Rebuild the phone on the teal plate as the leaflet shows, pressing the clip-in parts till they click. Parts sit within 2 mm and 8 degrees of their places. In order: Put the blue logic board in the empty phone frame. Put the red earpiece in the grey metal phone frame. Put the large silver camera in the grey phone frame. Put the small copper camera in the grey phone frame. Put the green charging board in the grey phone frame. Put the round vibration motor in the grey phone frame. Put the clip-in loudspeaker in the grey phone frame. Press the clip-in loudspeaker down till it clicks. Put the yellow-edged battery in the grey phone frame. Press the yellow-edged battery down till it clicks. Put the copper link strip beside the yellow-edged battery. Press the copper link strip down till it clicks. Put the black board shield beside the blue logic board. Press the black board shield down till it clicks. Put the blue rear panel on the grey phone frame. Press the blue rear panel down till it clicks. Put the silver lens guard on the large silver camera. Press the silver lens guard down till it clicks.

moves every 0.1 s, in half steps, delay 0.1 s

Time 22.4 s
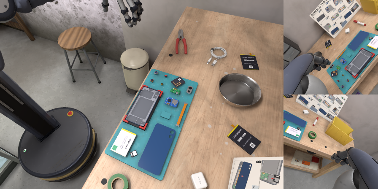C555 R393583307500600500573500432096t515488623i521606624m504606625r487607622l472604602e332531255 L477578378500600500426500568096t515512623i521394624m504394625r487393622l472396602e435580453

hold
B505500498
B518500491
B533500484
B544499478
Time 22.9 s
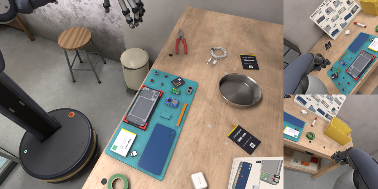C555 R396582302501600499572499430096t515488623i521606624m504606625r487607622l472604602e335531250 L481578371501600499428501569096t515512623i521394624m504394625r487393622l472396602e442580445

L510506487 B549499475
B548499477
L494496503 B539499482
L492494510 B525500488
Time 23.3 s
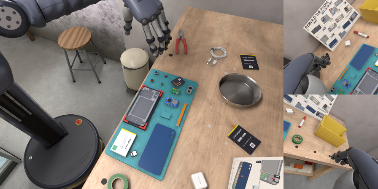C555 R407583280500600501567501425096t515488623i521606624m504606625r487607622l472604602e341531235 L497579343500600500433499574096t515512623i521394624m504394625r487393622l472396602e461579422

hold
L494496509
hold
hold
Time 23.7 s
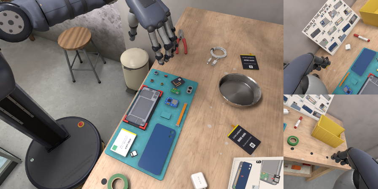C555 R407583280500600500566500425096t515488623i521606624m504606625r487607622l472604602e342531233 L498578342500600500434500575096t515512623i521394624m504394625r487393622l472396602e464580420

hold
hold
hold
hold
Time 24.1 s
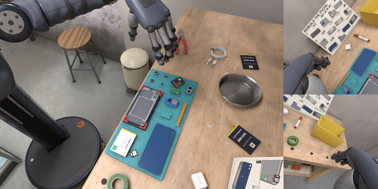C555 R408583279500600500566500425096t515488623i521606624m504606625r487607622l472604602e342531233 L498579341500600500434500575096t515512623i521394624m504394625r487393622l472396602e464580420

hold
Li499500500m500510500r500504501
Li497500500m500534493r500524499l501512505
Li495500500m501555471r501558481l505543504
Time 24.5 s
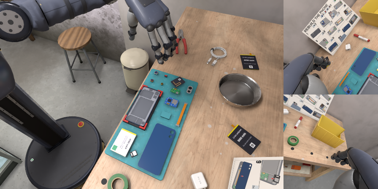C555 R408583279500600500566500425096t515488623i521606624m504606625r487607622l472604602e342531233 L498579341500600500434500575096t515512623i520394624m504408625r487401623l472398604e464580420

Li495500500m502549457r502559455l507563480
Lm502526462r502537451l505550456
Lr501511468l503522458
Lm500502493r501501489l501502478
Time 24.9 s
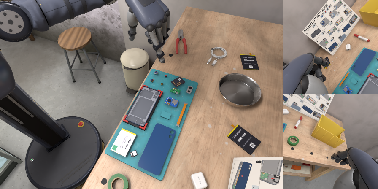C555 R407583279500600500566500425096t515488623i521606624m504606625r487607622l472604602e342531233 L498578342500600500434500575072t515512623i515395624m506456580r489460573l478463568e464580420

Lm500501495l500498493
Lm500500496r501500498l500499496
Lr500500498l500499497
Lr500499496
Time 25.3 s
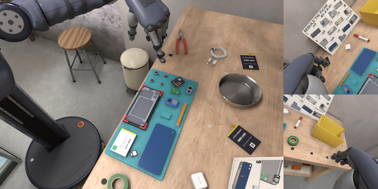C555 R407583279500600500566500425096t515488623i521606624m504606625r487607622l472604602e342531233 L498578342500600500434500575072t515512623i515395624m506456575r490460569l479461560e464580420

hold
Lr500500498
hold
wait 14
L508506500500506500500t500494502i500512502
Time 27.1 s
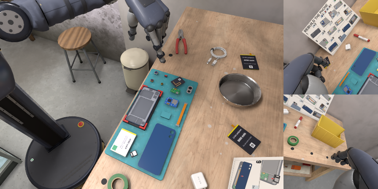C555 R407583279500600500566500425096t515488623i521606624m504606625r487607622l472604602e342531233 L498578342500600500434500575072t515512623i515395624m506456575r490460566l479461560e464580420

L518512500500514500500t500488501i500517498
L529522502500524500500i500515496
L533532501500530500500t500490499i500512487
L537546502500534500500t500491495i501512485
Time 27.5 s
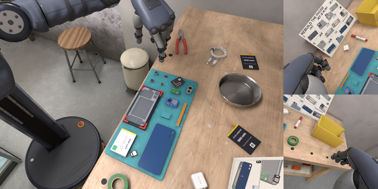C555 R407583279500600500566500425096t515488623i521606624m504606625r487607622l472604602e342531233 L503582342500600500444500583051t515501624i515413621m506456575r490460566l479461560e465586417

L539556502500534500500t500488488i501511488
L535564501500534500500t501488484i501505495
L531568502500534498500t500490487i500502499
L527570502500532498500t500496497i500502500
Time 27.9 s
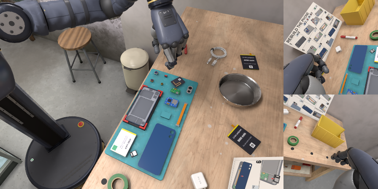C555 R407583279500600500566500425096t515488623i521606624m504606625r487607622l472604602e342531233 L511595342500600500468500595030t516486611i516425608m506456575r490460566l479461560e465596413

L521572502500532500500t499496502i501508498m500500498r500500499l500500499
L516574501502534500500t500498498i500502500m500500499r499500500l501500500
L516574501502534498500t500499497
L514574499500534498500m500500501
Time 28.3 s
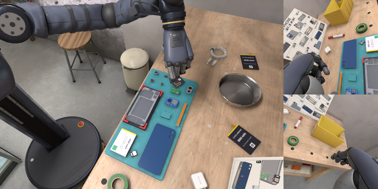C555 R407583279500600500566500425096t515488623i521606624m504606625r487607622l472604602e342531233 L516611342500600500493500600023t516481608i517429607m506456573r490460566l479461559e465602410

L510574500500534500500t501498499i500501500
L508574500500534500500t501493498i501507498m500500499r500500498l500500499
L508574500500534500500t501497500i500499500m500500501r501500500l500501500
L506568501500534500500i500498500m500500501l500500501
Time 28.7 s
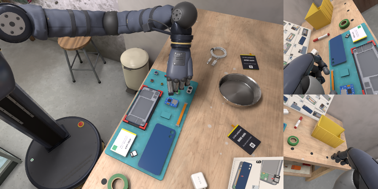C555 R407583279500600500566500425096t515488623i521606624m504606625r487607622l472604602e342531233 L518628342500600500519500598018t517477606i517432607m506456574r490460565l479461559e465608405

L504558501500532498500m500500501l500500501
L502546500500526498500t500501500
L500534500502518500500
L500524500
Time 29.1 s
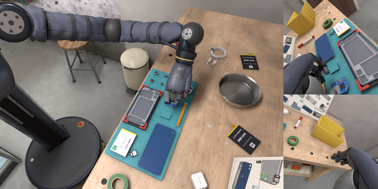C555 R407583279500600500566500425096t515488623i521606624m504606625r487607622l472604602e342531233 L519640342500600499540501591021t517478607i517428607m506456575r490460566l479461560e466610400

L500518500
hold
hold
hold
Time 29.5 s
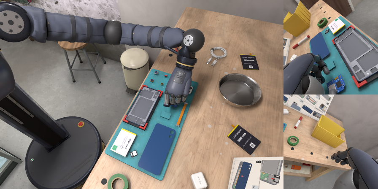C555 R407583279500600500566500425096t515488623i521606624m504606625r487607622l472604602e342531233 L519643343500600500542500591021t517478606i517428607m506456575r491460566l479461560e466611400

hold
L502514500
L502526502
L502528500
L502520500
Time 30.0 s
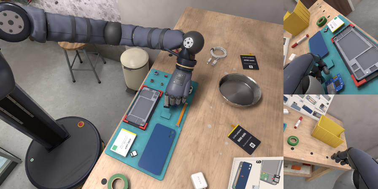C555 R407583279500600500566500425096t515488623i521606624m504606625r487607622l472604602e342531233 L519647343500600500542500591021t517478606i517428607m506456575r491460566l479461560e466612399

L500514500500502500500
L498508500
L498504500
hold
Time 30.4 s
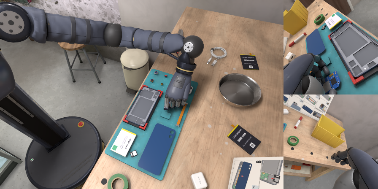C555 R407583279500600500566500425096t515488623i521606624m504606625r487607622l472604602e342531233 L519650343500600500543500590021t517478606i517428607m506456575r491460566l479461560e465613399

hold
Lt500496500i500504501
Lt500495500
Li500505500
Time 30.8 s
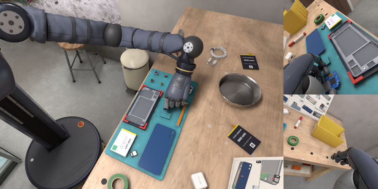C555 R407583279500600500566500425096t515488623i521606624m504606625r487607622l472604602e342531233 L519650343500600500543500590017t517476607i517431608m506456575r491460566l479461560e465613399

Lt500501499i500501499
Lt500499499i500503498m500500498r500500499l500500498
Lt501497498i501504498m500500497r500500497l501500497
Lm500500497
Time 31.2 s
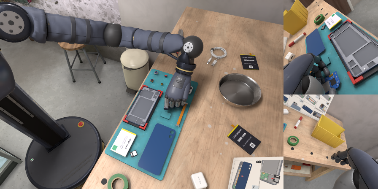C555 R407583279500600500566500425096t515488623i521606624m504606625r487607622l472604602e342531233 L519650343500600500543500590017t517476606i517431607m506456573r491460565l479461558e465613399

Lt500496499m500500497r500500497l501499497
Lm500500497r500500497
Lm500500497l500500498
Lm500500497r500500497l500500498
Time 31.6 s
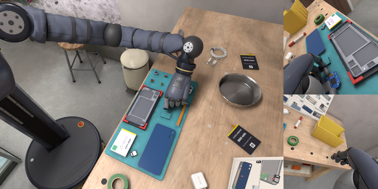C555 R407583279500600500566500425096t515488623i521606624m504606625r487607622l472604602e342531233 L519650343500600500543500590017t517476606i517431607m506456569r491460561l479460555e465613399

L500498500
L500492500m500500497r499499498l500499498
L498484500
L483478506
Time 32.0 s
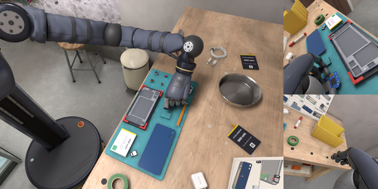C555 R408583279500600500566500425096t515488623i521606624m504606625r487607622l472604602e342531233 L519648343500600500543500590017t517476607i517431607m506456566r490460559l479460553e465613399

L466478513m500499499r500499499l500499499
L440484525
L421494531
L421500531r500499499
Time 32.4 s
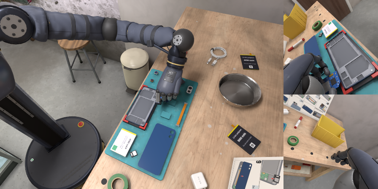C555 R407583279500600500566500425096t515488623i521606624m504606625r487607622l472604602e342531233 L507645347501600500543500590017t517476607i517431607m506455565r490459558l478459552e459613412

L432502527
L453508518
L471514510
L487514505
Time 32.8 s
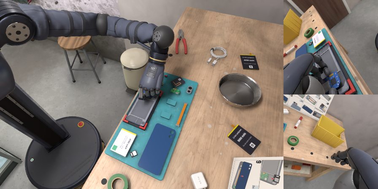C555 R407583279500600500566500425096t515488623i521606624m504606625r487607622l472604602e342531233 L496647352501600500543500590017t517476607i517431607m506455565r490458557l478459552e450616420

L497512503
hold
hold
hold
L500500500500494500500
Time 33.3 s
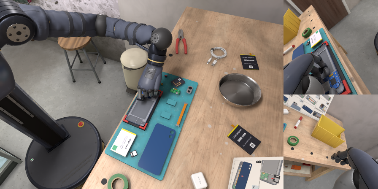C555 R407583279500600500566500425096t515488623i521606624m504606625r487607622l472604602e342531233 L496648352500600500543500590017t517476606i517431607m506455565r490458557l478459552e450616420

L500500500500488500500t500497499i500503499
Lt500499500i500501500
Lt500501500i500499500
Lt500502500i500498500
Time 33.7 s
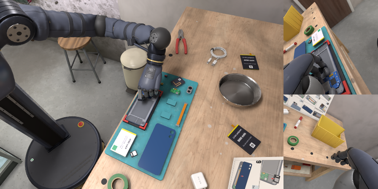C555 R407583279500600500566500425096t515488623i521606624m504606625r487607622l472604602e342531233 L496648352500600500538500593017t517476607i517431608m506455565r490458557l478459552e449617421

hold
Li500499500
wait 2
L500496500
L500490502500498500500t500496500i500504500m500501510r500502509l501502508
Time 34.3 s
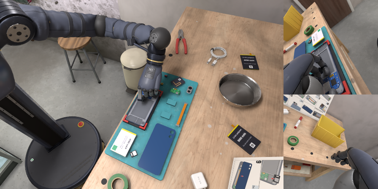C555 R407583279500600500566500425096t515488623i521606624m504606625r487607622l472604602e342531233 L496648352500600500538500593020t517477606i517429608m506455565r490458557l478459552e449617421

L505486505500486500500t500495500i500505500
L508488510500472500500i500505500
L516492517498456500500i501505500m500500502
L524494526500440500500t500498500i500504500
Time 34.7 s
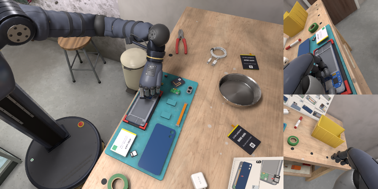C555 R407583279500600500566500425096t515488623i521606624m504606625r487607622l472604602e342531233 L497646354500600500523500597012t517473606i517434608m506456574r490460566l479461560e445619423

L532496536500434500500i500503500
L540498545500434498500t500497500
L545500550500434500500
L547500549500432500500t501499499i501503499m500500499r500500499l500500499
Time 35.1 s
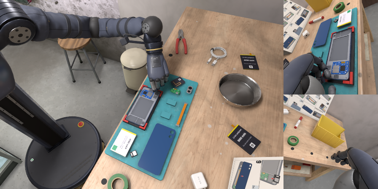C555 R407583279500600500566500425096t515488623i521606624m504606625r487607622l472604602e342531233 L505645362500600499474501596008t517470607i518437608m506457574r490460566l479461560e438623425

L542500544502432500500t501498500i500501500m500499500r500499500
L535500538502434500500t500499499i500502499m500500499r500500499
L527498529502434500500t500499500i500499500m500500501r500500501
L521498520502436498500
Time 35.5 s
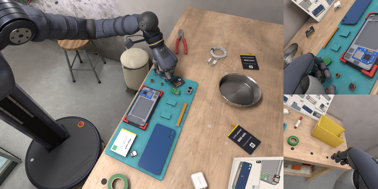C555 R407583279500600500566500425096t515488623i521606624m504606625r487607622l472604602e342531233 L514645372500600499429500571005t518468606i518439607m506456573r490460566l479461559e434626426

L515500513502450498500
L510500510500466500500
L505500505500482500500
hold
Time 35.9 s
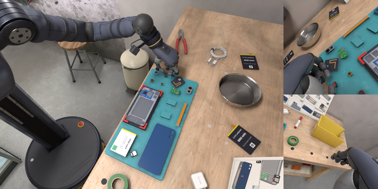C555 R407583279500600500566500425096t515488623i521606624m504606625r487607622l472604602e342531233 L517645375500600499410500543006t518468606i518438607m506457574r490460567l479461559e433628424

hold
L500500500500500500500
hold
L498506500
L498514498
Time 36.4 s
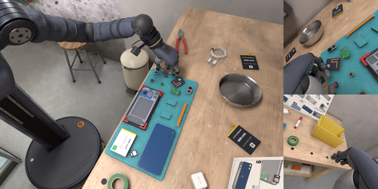C555 R407583279500600500566500425096t515488623i521606624m504606625r487607622l472604602e342531233 L517645375500600500409501542006t518468606i518438607m506457574r490460567l479461559e433628424

L498520498
L498518498
L498512500
L500508500
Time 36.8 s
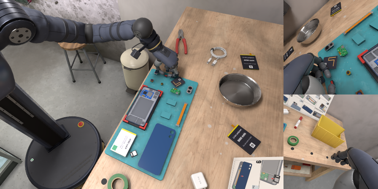C555 R407583279500600500566500425096t515488623i521606624m504606625r487607622l472604602e342531233 L517649375500600500409500542006t518468606i518438607m506457574r490460567l479461559e431630424

L500506500
hold
hold
Lt500496500i500504500
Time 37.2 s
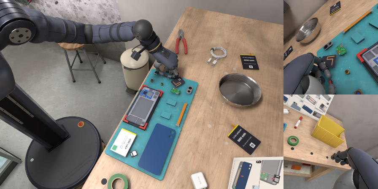C555 R407583279500600500566500425096t515488623i521606624m504606625r487607622l472604602e342531233 L517650375500600500409501542006t518468606i518438607m506457574r490460567l479461559e431630424

hold
Lt500496500i500505500
Li501505500
Lt500501499i500502499m500500499r500500499
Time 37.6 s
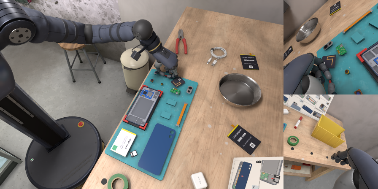C555 R407583279500600500566500425096t515488623i521606624m504606625r487607622l472604602e342531233 L517650375500600500409501542001t518465607i518441608m506457574r490460567l479461559e431630424

Lt501498498i501503498m500500497r500500497l500500498
hold
Lt500495498i500503498m500500497r500500497l501500497
Lm500500497r500500497
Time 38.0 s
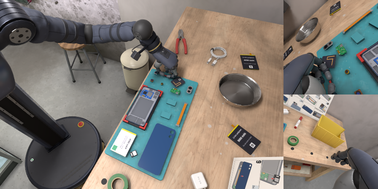C555 R407583279500600500566500425096t515488623i521606624m504606625r487607622l472604602e342531233 L517650375500600500409500542002t518466606i519442608m506457571r490460564l479461557e431630424

Lm500500497r500500497l501500498
Lm500500497r500500497l500500498
L500498500m500500497r500500497l500500498
L500492500
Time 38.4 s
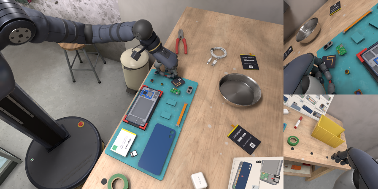C555 R407583279500600500566500425096t515488623i521606624m504606625r487607622l472604602e342531233 L517650375500600500409500542002t517466606i518442608m506456567r490460560l479460554e431630424

L498484498m500500497r500499498l500499498
L489478488
L478478472500498500500
L459486453500496500500t501496498m500499499r499499499l500499499
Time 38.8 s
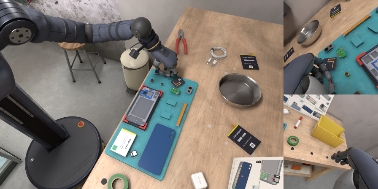C555 R407583279500600500566500425096t515488623i521606624m504606625r487607622l472604602e342531233 L514646372500600500409501542002t517466606i518442608m507456565r491459558l479459552e432629424

L444494438500496500500
L444500438500496500500
L454504446500496502500
L470508464
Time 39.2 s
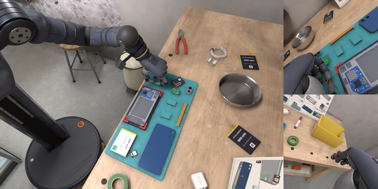C555 R407583279500600500566500425096t515488623i521606624m504606625r487607622l472604602e342531233 L503645359500600500408500538002t518466606i518442608m507455564r490459557l478459552e431632421

L481512479500498500500
L490514490
L497512497
L500506500
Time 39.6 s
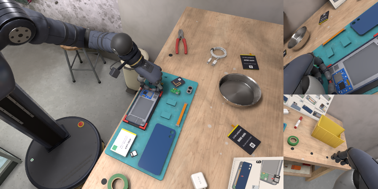C555 R407583279500600500566500425096t515488623i521606624m504606625r487607622l472604602e342531233 L500648356501600500407500538002t518466606i518442608m507455564r490459557l478459552e430633421

hold
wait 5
L500500502
hold
L500500500
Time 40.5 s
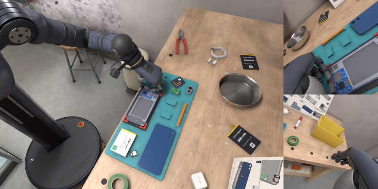C555 R407583279500600500566500425096t515488623i521606624m504606625r487607622l472604602e342531233 L500648356500600500407500538002t518466606i518442608m507455564r490459557l478459552e429633421

L500500500500498500500
hold
hold
Lt500497498i500503499r500499500
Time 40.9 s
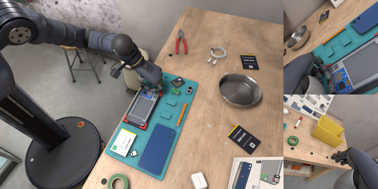C555 R407583279500600500566500425096t515488623i521606624m504606625r487607622l472604602e342531233 L500649356500600500407500537002t518466606i518442608m507455564r490459557l478459552e429634421

Lt500499500i500501500
Lt500501500i500499500r500501500
Lt500502500r500501500
hold
